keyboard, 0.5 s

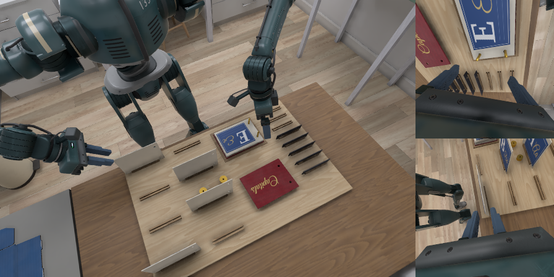R -339 567 276, 54 82 20, 42 -6 -91, 26. L 140 621 415, 21 97 -14, 1 14 99, 110. Base. Camera 700, -7 86 50, 100 8 0

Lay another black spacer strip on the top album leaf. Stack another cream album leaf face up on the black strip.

L> d62 f1 w4 k8 e37 l20
